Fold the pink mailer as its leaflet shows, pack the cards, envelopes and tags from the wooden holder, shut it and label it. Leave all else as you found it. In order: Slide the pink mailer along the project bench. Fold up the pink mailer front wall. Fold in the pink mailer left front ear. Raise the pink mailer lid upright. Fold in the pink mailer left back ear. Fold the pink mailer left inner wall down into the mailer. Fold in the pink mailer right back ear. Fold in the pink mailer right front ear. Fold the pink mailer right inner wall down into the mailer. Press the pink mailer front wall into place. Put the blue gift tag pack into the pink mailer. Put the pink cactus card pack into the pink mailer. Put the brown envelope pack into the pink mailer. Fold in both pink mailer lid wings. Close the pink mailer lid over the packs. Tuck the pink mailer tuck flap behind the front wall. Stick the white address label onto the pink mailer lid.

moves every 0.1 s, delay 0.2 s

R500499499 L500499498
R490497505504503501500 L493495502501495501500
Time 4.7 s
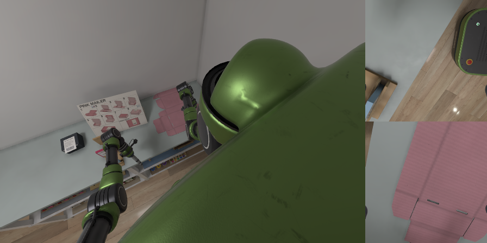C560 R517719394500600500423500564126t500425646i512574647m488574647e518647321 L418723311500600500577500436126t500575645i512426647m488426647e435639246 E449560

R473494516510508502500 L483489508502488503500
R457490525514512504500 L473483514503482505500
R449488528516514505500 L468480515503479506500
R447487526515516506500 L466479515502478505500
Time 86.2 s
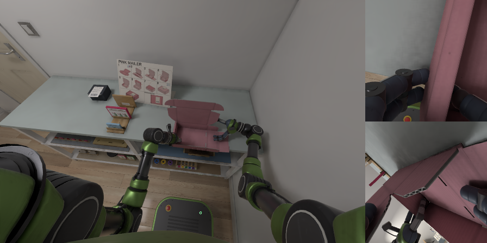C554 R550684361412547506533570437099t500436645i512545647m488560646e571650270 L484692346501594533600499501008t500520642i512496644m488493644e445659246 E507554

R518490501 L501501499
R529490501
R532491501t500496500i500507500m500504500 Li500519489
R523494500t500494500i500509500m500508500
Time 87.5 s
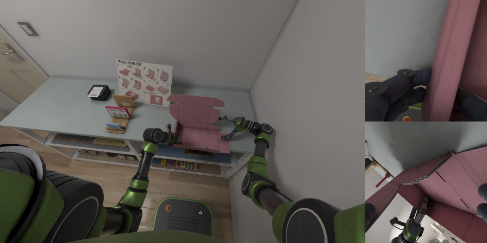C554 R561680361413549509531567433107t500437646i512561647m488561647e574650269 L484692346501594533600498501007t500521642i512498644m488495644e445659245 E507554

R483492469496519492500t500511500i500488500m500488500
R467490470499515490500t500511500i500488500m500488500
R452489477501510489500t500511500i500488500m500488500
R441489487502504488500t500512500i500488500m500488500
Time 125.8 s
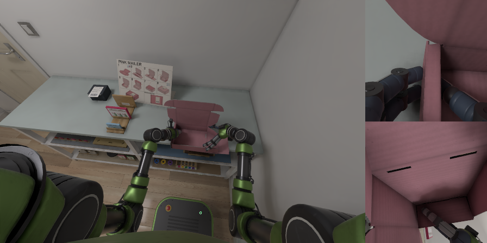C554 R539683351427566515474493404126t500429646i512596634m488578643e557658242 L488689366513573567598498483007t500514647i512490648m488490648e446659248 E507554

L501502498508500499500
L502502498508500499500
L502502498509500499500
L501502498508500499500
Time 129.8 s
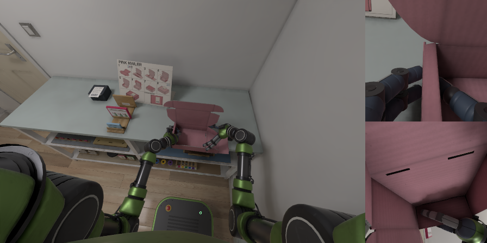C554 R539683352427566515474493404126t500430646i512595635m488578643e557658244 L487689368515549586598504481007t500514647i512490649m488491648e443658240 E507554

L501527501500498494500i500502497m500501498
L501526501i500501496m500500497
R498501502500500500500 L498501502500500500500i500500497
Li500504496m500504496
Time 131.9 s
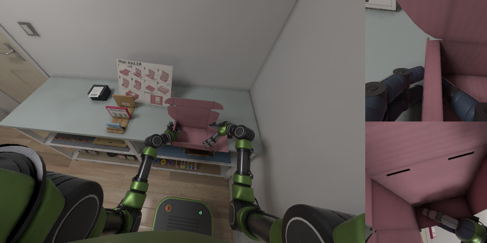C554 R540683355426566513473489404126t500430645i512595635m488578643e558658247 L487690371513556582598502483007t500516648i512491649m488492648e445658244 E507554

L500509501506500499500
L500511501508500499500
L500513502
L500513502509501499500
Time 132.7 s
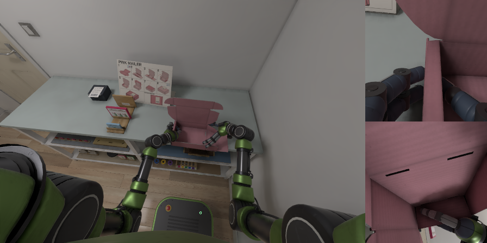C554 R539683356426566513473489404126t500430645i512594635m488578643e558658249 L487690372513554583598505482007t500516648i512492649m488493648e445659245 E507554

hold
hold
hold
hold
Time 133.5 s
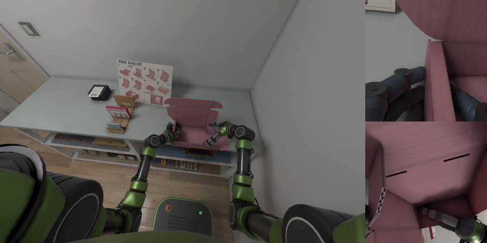C554 R540683355427566514473490404126t500430645i512590638m488578643e558658248 L487691372516554583598502480007t500517648i512493648m488494647e445659245 E507554

L505510499504495503500
L506511499503494503500
L506511499501493504500
L505511499500492504500
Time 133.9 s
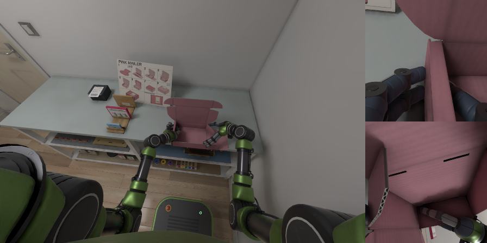C554 R540683355427567514473490404126t500430645i512590638m488578643e559658248 L487691372516554583598502480007t500517648i512493648m488494647e445659245 E507554

L505511500500492505500
L504512500500492505500
hold
L504513499501493504500
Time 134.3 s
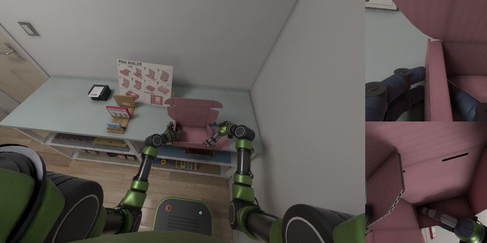C554 R541683355427567514473490404126t500429645i512589639m488578643e559658248 L487691372512556582598504483007t500517648i512493648m488494647e445659245 E507554

L503514499502493503500
L503514499503493503500
L503515499504493503500
L503515499505493504500
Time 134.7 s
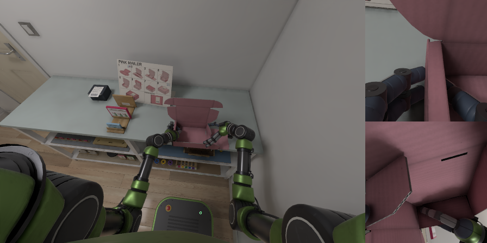C554 R541683355427567514473490404126t500429644i512588639m488578643e559658248 L488691372510557581599505484007t500517648i512493648m488494647e445659245 E507554

hold
hold
L503515499505493503500
hold
hold
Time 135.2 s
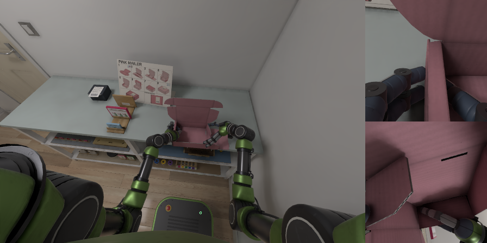C554 R541683355427567514473490404126t500429644i512588639m488578643e559658248 L488691372510557582599505485007t500517648i512493648m488494647e445659245 E507554

hold
L503522500506495502500
L502526500507496501500
L501527500
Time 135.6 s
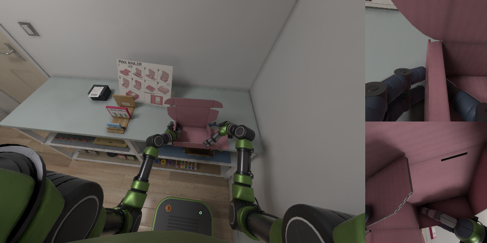C554 R541683355427567514473490404126t500429644i512588639m488578643e559658248 L487691372510557582599505485007t500517648i512493648m488494647e445659245 E507554

L502527500
Ri500494504 L503527500i500497499m500496499
R499502503500500500500t500508502i500494504 L499502503500500500500i500494498m500493499
Ri500493504 Li500490499m500490499
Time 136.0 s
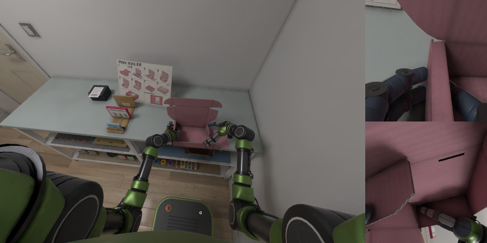C554 R540683356426566514473490404126t500431645i512585641m488578643e558658249 L486691373509556582599503487007t500519648i512495647m488495647e445659247 E507554

Li500496497m500495498
Ri500495503 L500500502506498500500i500504498m500502498
Ri500496502 Li500512497m500510498
R501498497
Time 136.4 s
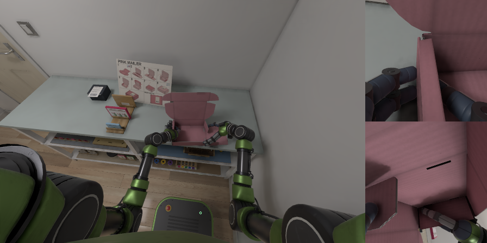C555 R540683355426566514473489404124t500437647i512578646m488578643e558658246 L486691372511560579599502485009t500509646i512482646m488484646e445659245 E507554

R506496498i500496502
R511492497i500495503
R513485497i500494503 Li500510497m500508498
R512479497i500493503
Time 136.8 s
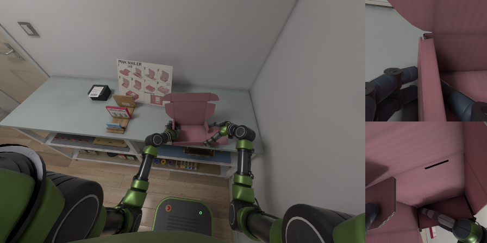C554 R541682355426566514473490404122t500437647i512575647m488578643e558658247 L486691372510558581599503486008t500510646i512485647m488486647e445659245 E507554

R510472498 Li500509497
R508470499
R504477499i500498501
hold
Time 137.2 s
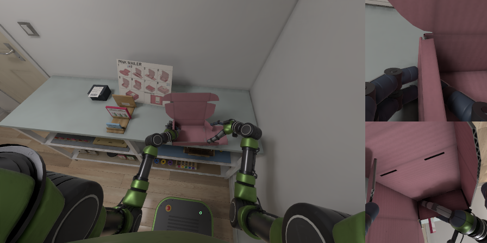C554 R545676354426566514473490404118t500438647i512569650m488578643e559657248 L486691372510558581599503486008t500510646i512485647m488486647e445659245 E507554

hold
hold
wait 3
R501500500
hold
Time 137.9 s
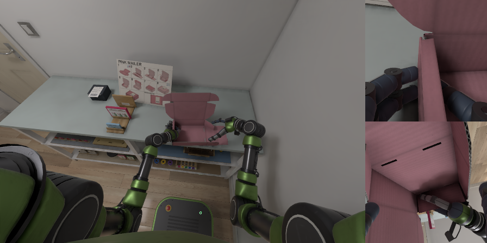C554 R546671354426566514473490404117t500438647i512567651m488578643e560657250 L486691372510558581599503486008t500510646i512485647m488486647e445659245 E507554

hold
R501500499
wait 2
L500501499502498500500t500491496i500507498m500506498
L500501499502497500500t500497499i500502500m500502500
L500500498501494499500t500501500i500499500m500499500
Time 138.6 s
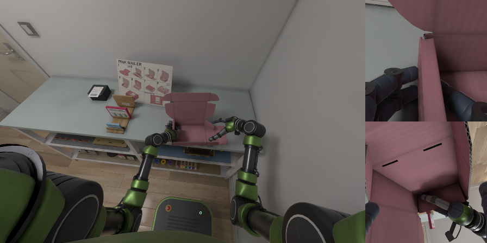C554 R546671354426566514473490404117t500438647i512567651m488578643e560657250 L486691372510558581599503486008t500510646i512485647m488486647e445659245 E507554

L500499498500493499500t500502500i500498500m500498500
L500499498500494499500t500502500i500496500m500496500
Lt500503500i500495500m500495500
L499499499501498500500t500507499i500495500
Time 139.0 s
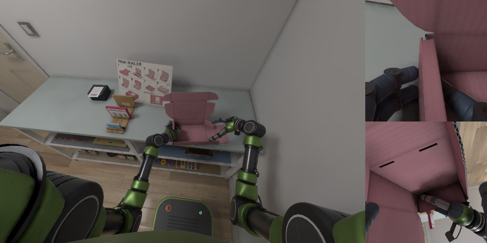C554 R546671354426566514473490404117t500438647i512567651m488578643e560657250 L486691372507559580600502491011t500513647i512484647m488485647e445659244 E507554

Lt500507498i500498499m500499499
Lt500506498i500502500
hold
Lt500500499i500502500
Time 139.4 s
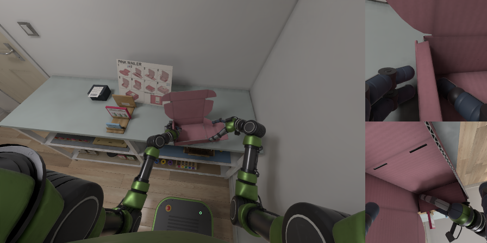C554 R546671354426566514473490404117t500438647i512567651m488578643e560657250 L486691372504559581600501494023t500520646i512479647m488481647e445658244 E507554

hold
Lt500495498i500506498m500504499
Rt500499500i500501499 Lt500487496i500512496m500510497
Rt500495500i500503498m500498501 Lt500479492i500517493m500516494
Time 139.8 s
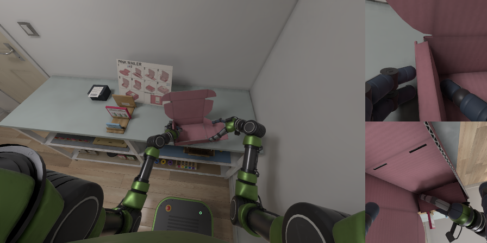C554 R546671354426566514473490404117t500438647i512567651m488578643e560657250 L486691372504559581600501494025t500523645i512481647m488482646e445658244 E507554

Rt500494500i500506496m500497502 Lt500482493i500516494
Rt500491499i500507496m500496503 Lt500486495i500514495m500511496
Li500514495
Rt500493499 Lm500511496
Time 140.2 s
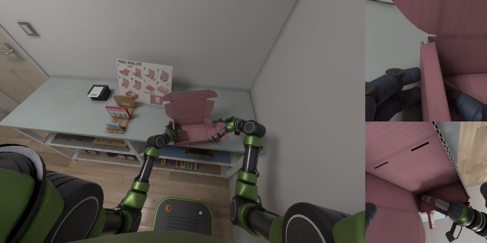C554 R546671354426566514473490404121t500434647i512569650m488577644e560657250 L486691372504559581600501494008t500514642i512488645m488490644e445658244 E507554

Li500514495
hold
R498499499499500500500t500502500i500498500m500496501 Li500513495
R482499496494502501500t500505500i500495500m500494501 L500499499497499500500t500492497i500509497m500507498
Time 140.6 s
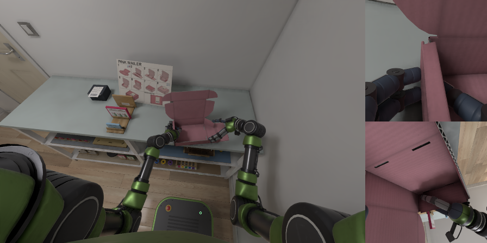C554 R546671354426566514473490404126t500425646i512574647m488574646e560657250 L486691372504559581600501494008t500514643i512488645m488490644e445658244 E507554

R461498493488504503500m500494500 L500498499492497499500t500496499i500506498m500503499
R443498490484506505500t500504500i500496500m500496500 L500497499488495499500t500499500i500504499m500501500
R435498489481506505500t500504500i500496500m500496500 L500497500486494498500t500500501i500502500
R434498488481506505500t500504500m500496500 L500498500486494498500t500501501i500501500m500499500
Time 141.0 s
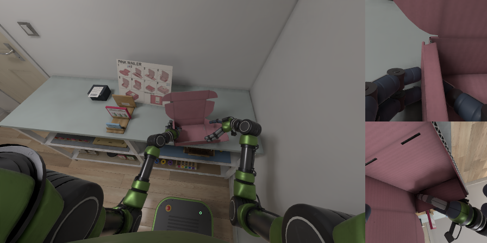C554 R539671353425566510470481406121t500430646i512569647m488568647e559657250 L486691372503563578600501496009t500515643i512488646m488490645e445658245 E507554

R435498489481506505500t500504500i500497500m500496500 L500498500486494498500t500501501
R440498489482506505500t500504500i500497500m500496500 L500498500487494499500
R446499490484506505500t500504500i500497500m500496500 L500498500487494499500m500499501
R459500492489504503500t500504499i500497499m500496499 L500499500488495499500i500500501
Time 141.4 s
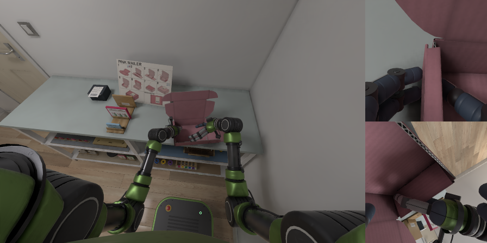C554 R516670349422562501466459416112t500435646i512565647m488563647e556657251 L486690371499575566600499503012t500517645i512488646m488488645e446659250 E507554

R471501495494502502500t500504499i500497499m500496499 L500499499489495499500
R482502497t500504500i500497500m500496500 L500499499492497499500t500501500i500499500
R487503498t500506500i500495500m500494500
R489503498t500506500i500495500m500494500
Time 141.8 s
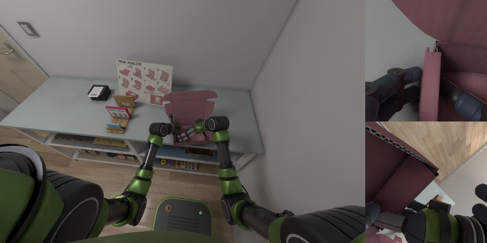C554 R502670347419559497464447423102t500440645i512560647m488558646e553656254 L486690371496583555600499510013t500518645i512488647m488487646e448658256 E507554

R489502498t500505500m500495500
R489502498t500505500i500495500m500494500 Lt500499500m500499500
R489502499t500506500i500495500m500494500
R490503499i500495500m500494500
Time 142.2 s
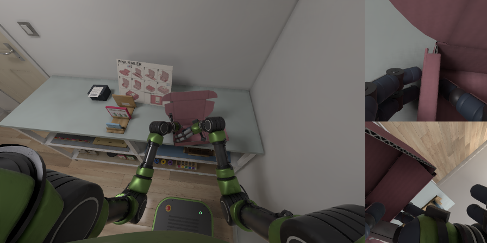C554 R498672347419559497464447423090t500446645i512555647m488552646e552656254 L486690371496585553599498511016t500520645i512487646m488487646e448658258 E507554

R490503499t500505500i500495500m500494500 Lm500501500
R489503498t500505500i500495500m500495500
R489503498t500505500i500495500m500495500
R492502498t500505500i500495500m500495500
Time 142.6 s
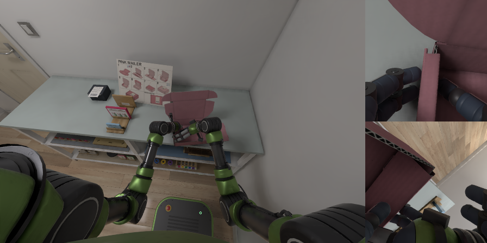C554 R495673347419559497464447423079t500452645i512550647m488546646e551656254 L486690371496585553599498510016t500519645i512487646m488486647e448658258 E507554

Rt500505500i500495500m500495500
Rt500505500i500495500m500495500
Rt500505500i500495500m500495500
Rt500505500i500495500m500495500
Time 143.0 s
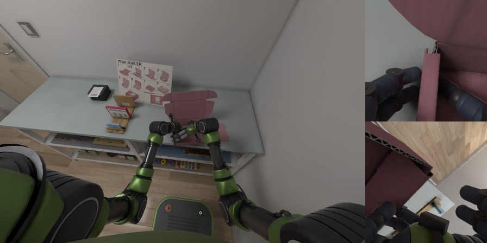C554 R492673346419559497464447423066t500458645i512544647m488539646e550656254 L486690371496585553599498510016t500519645i512487646m488486647e448658258 E507554

Rt500505500i500495500m500495500
Rt500505500i500495500m500495500
Rt500505500i500495500m500495500 L501499499
Rt500505500i500495500m500495500 L502499500
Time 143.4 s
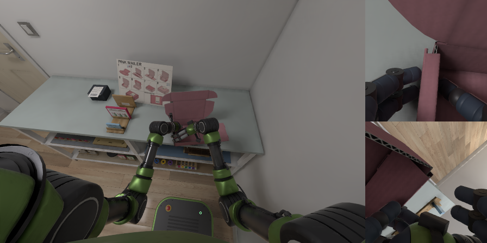C554 R492674346419559497464447423054t500464645i512538647m488534646e550656254 L486690371496585553599498510016t500519645i512487646m488486647e448658258 E507554

Rt500505500i500495500m500495500
Rt500505500i500495500m500495500
Rt500505500i500495500m500495500 Li500501500
Rt500505500i500495500m500495500
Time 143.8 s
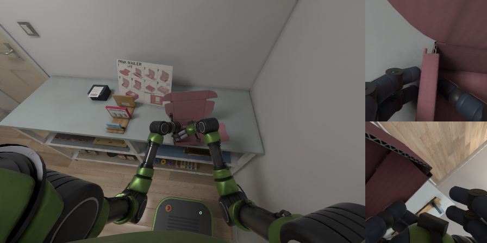C554 R492674346419559497464447423044t500469645i512533647m488529646e550656254 L487690371496585553599498510016t500519645i512486646m488486647e449658258 E507554

Rt500505500i500495500m500495500
Rt500505500i500495500m500495500
Rt500505500i500495500m500495500
Rt500505500i500495500m500495500
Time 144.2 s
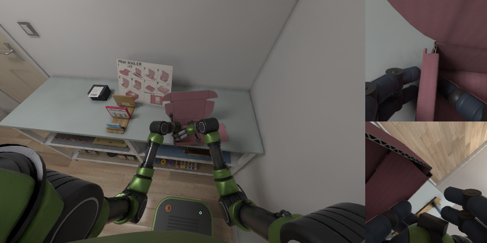C554 R492673346419559497464447423031t500476645i512527647m488522646e550656254 L487690371496585553599498510016t500519645i512486647m488486647e449658258 E507554

Rt500505500i500495500m500495500
Rt500505500i500495500m500495500
Rt500505500i500495500m500495500
Rt500505500i500495500m500495500
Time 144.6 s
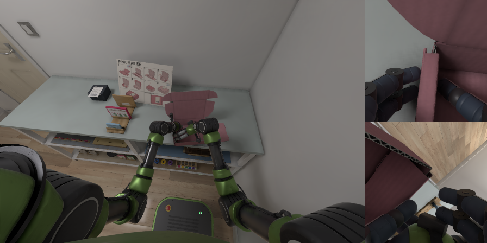C554 R492674346419559497464447423021t500481645i512522647m488517646e550656254 L487690371496585553599498510016t500519645i512486647m488486647e449658258 E507554

Rt500505500i500495500m500495500
Rt500505500i500495500m500495500
Rt500505500i500495500m500495500
Rt500505500i500495500m500495500
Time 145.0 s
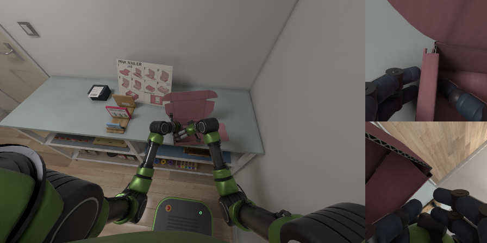C554 R492674346419559497464447423008t500488645i512516647m488511647e550656254 L487690371496585553599498510016t500519645i512486647m488486647e449658258 E507554

Rt500505500i500495500m500495500
R500500499500501500500i500495500
Ri500495500
R500499499500502500500i500497500m500499500
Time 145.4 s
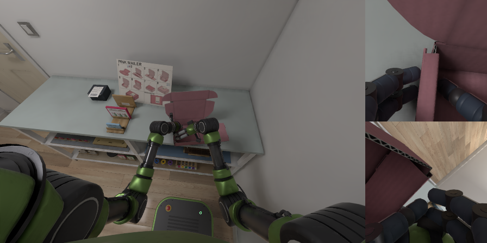C554 R492674346419559497464447423000t500493645i512511647m488506647e550656254 L487690371496585553599498510016t500519645i512486647m488486647e449658258 E507554

R499499499t500507497i500495498m500494498
Rt500515492i500490495m500488494
R498501500500501500500t500518489i500487493m500485492
R497502500t500512493i500491495m500489494
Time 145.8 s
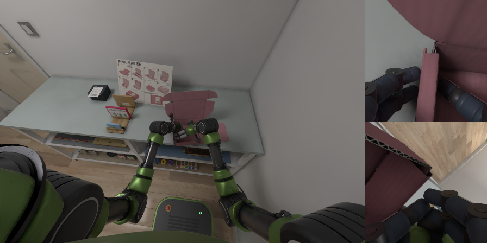C554 R492674346419559499462447424000t500496645i512506646m488504647e550656254 L487690371496585553599498510016t500519645i512486647m488486647e449658258 E507554

R496503500t500509496i500493497m500491496
R496504500t500502499i500499499m500497498
R497506500t500499501i500502501m500499500
R498508500t500499500m500499500
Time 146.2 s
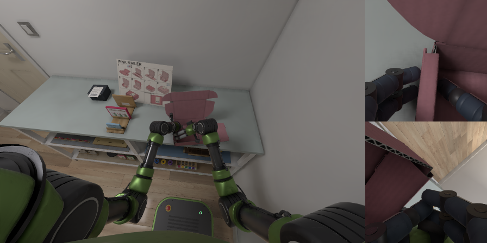C554 R491674347419559499462447425000t500499643i512504645m488503646e550656253 L487690371496585553599498510016t500519645i512486647m488486647e449658258 E507554

R500509499
R500510499
R501510498t500503498i500497499m500496498
R500510498t500515492i500486494m500486493
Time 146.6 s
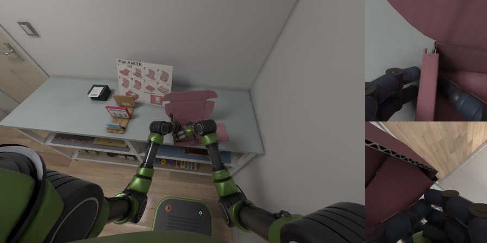C554 R490677347419559499462447424000t500497644i512507646m488504647e550656253 L487690371496585553599498510016t500520645i512486647m488486647e449658258 E507554

Rt500525483i500476487m500477486
Rt500527481i500473486m500475485
Rt500523484i500473486
Rt500519486
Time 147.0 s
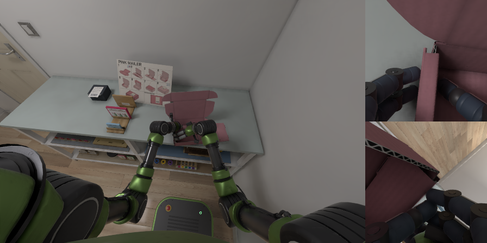C554 R490677348418558500462446424000t500503641i512509646m488502646e550656254 L487690372496585553599498510017t500520645i512486647m488486647e448658259 E507554

Rt500515488m500483490 Lt500485498i500509500m500509500
Lt500479495i500512500m500513499
Lm500513499
Rt500512491i500477489m500487493 Li500515497m500516496
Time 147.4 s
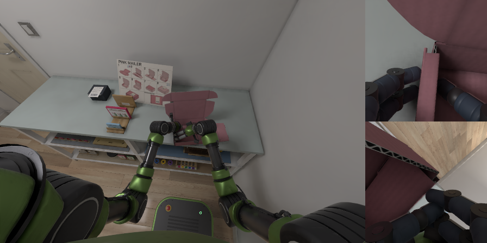C554 R490677348418558499462446425000t500509638i512508645m488495642e550656254 L487690372496585553599498510010t500515646i512488647m488488648e449658259 E507554

Rt500507495i500482492m500491496 Li500517494m500519493
Rt500502498i500487495m500496498 Li500518492m500520491
Rt500497502i500491498m500500501 Li500513493m500517492
Rt500492504i500496500m500504503
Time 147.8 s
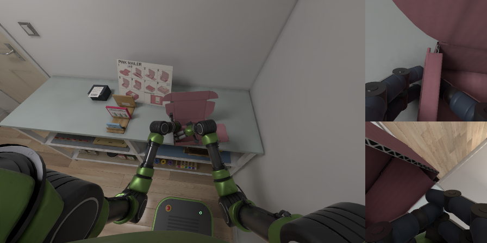C554 R490677348418558499462446425000t500508638i512508645m488496643e550656254 L487690372496585553599499511007t500514647i512491649m488490649e449658259 E507554

Rt500491504i500498501m500506504
Rt500491503
Ri500497500m500507504
Rm500508504
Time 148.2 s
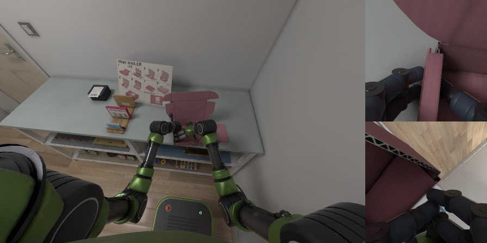C554 R490677348418558500462446425000t500505640i512509646m488495644e550656254 L487690372496585553599499510007t500514647i512491648m488490649e448658259 E507554

hold
Rt500493502
Rt500486504i500497500m500515504
Ri500495499
Rt500488506i500493499
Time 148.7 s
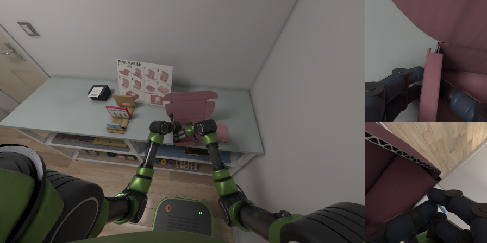C554 R490677348418558500462446425000t500503639i512510647m488493643e550656254 L487690372496585553599499510007t500514647i512491648m488490649e448658259 E507554

Rt500489506i500491498m500517506
Ri500489498m500518506
Ri500487497
Rt500489506i500486497m500517506
Rt500489506i500485495
Rt500489506i500485494
Ri500484493
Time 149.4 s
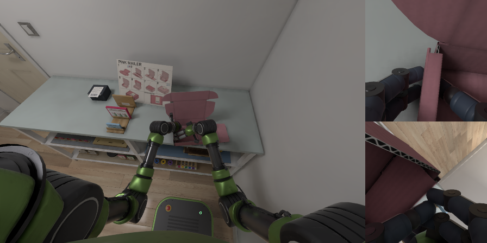C554 R490677348418558500462446425000t500501639i512509647m488495641e550656254 L487690372496585553599499510007t500514647i512491648m488490649e448658259 E507554

Rt500489506i500485492m500515505
Ri500486492
hold
hold
